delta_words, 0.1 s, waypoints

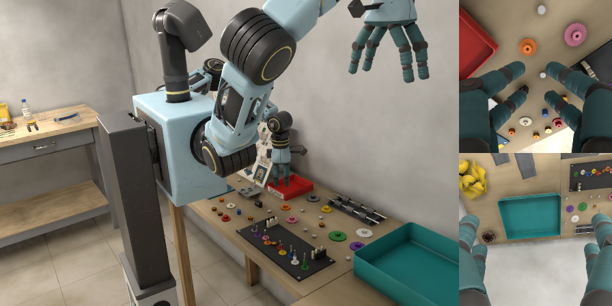R 282 137 723, 0 100 0, -45 0 89, 112, tips 19 -66 131, 19 66 131, -19 66 131, -19 -66 131. L 139 606 1249, 0 100 0, -15 0 -99, 20, tips 19 18 131, 19 -18 131, -19 -18 131, -19 18 131. Base. Camera 727, -3 36 93, 100 8 0

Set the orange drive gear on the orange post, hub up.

R near 1 tipaway 0 L left 7 down 71 away 14 cw 4 open 1t500500500i500500500m500500500r500500500 B500500500
